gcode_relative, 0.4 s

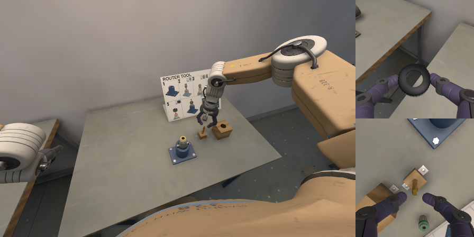R 449 -300 119, 0 0 -100, 72 70 0, 24, tips 0 -21 146, 0 20 146. L 422 401 201, 54 45 -71, 64 -77 0, 42, tips 0 29 145, 0 -30 146. Base. Head -17 48. Camera 92 -23 643, 64 -20 -75, -30 -95 0

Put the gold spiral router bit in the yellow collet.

T1 G91 G1 X-0.4 Y-0.2 Z-14.3 A0.0 B0.0 C0.0 S24.1
T2 G91 G1 X0.0 Y0.0 Z0.0 A0.0 B0.0 C0.0 S27.5
